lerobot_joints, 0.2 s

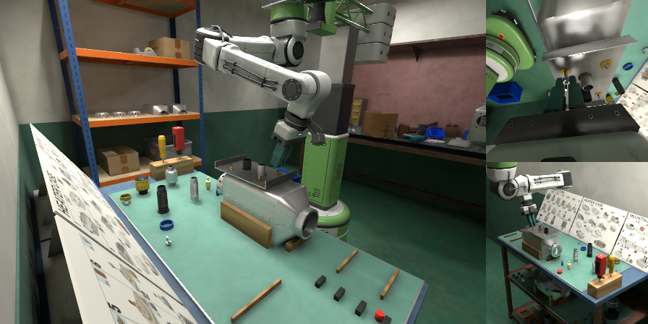R joints 4 87 -110 101 -93 93 9, 627 227 205, 0 -38 -93, 100 0 0, 12. Torso joints 508. Base. Camera 1144 630 407, -65 -70 -30, -74 68 2
{"j1.pos": 4.2, "j2.pos": 87.4, "j3.pos": -109.9, "j4.pos": 101.5, "j5.pos": -93.3, "j6.pos": 93.1, "j7.pos": 8.6, "grip.pos": 13, "t1.pos": 508.0, "forward.pos": 0.0, "left.pos": 0.0, "turn_left.pos": 0.0}

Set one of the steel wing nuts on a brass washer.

{"j1.pos": 4.1, "j2.pos": 86.9, "j3.pos": -110.3, "j4.pos": 101.1, "j5.pos": -93.8, "j6.pos": 92.7, "j7.pos": 8.5, "grip.pos": 9, "t1.pos": 508.0, "forward.pos": 0.0, "left.pos": 0.0, "turn_left.pos": 0.0}
